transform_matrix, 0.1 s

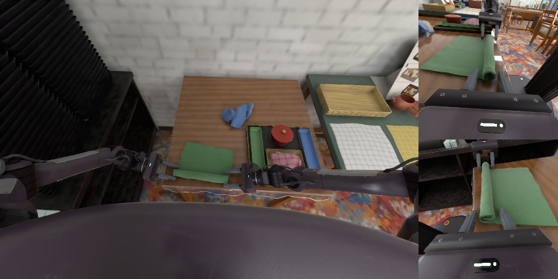R 337 -63 722, 6 86 -50, 100 -8 -1, 52. L 356 172 718, -9 -95 -32, -100 9 0, 44. Base. Head 3 60. Camera 121 4 1433, 50 3 -87, 5 -100 0
right matrix: 0.046 0.997 0.064 0.337 0.498 -0.078 0.864 -0.063 0.866 -0.008 -0.500 0.722; gripper: 0.052
left matrix: -0.027 -0.996 -0.085 0.356 -0.314 0.089 -0.945 0.172 0.949 0.002 -0.315 0.718; gripper: 0.044
base: 0.000 0.000 0.000
head: 0.051 1.046

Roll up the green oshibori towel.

right matrix: 0.045 0.997 0.064 0.336 0.498 -0.078 0.864 -0.063 0.866 -0.008 -0.500 0.721; gripper: 0.049
left matrix: -0.027 -0.996 -0.086 0.356 -0.314 0.090 -0.945 0.171 0.949 0.002 -0.315 0.720; gripper: 0.041
